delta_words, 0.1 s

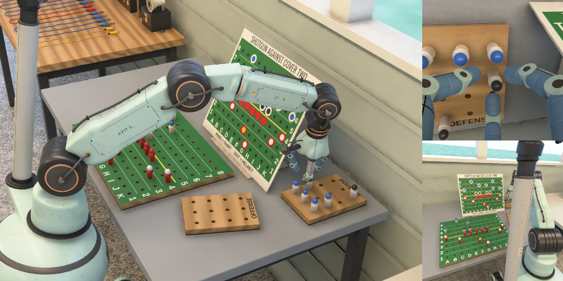R 270 994 1366, -9 99 15, 6 -14 99, 29, tips 0 -23 147, 19 11 146, -19 12 146. Base. Camera 1092, 0 55 84, 100 -1 0

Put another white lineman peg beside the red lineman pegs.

R right 21 down 4 away 17 tipaway 0 open 1i500500500m500500500 B500500500
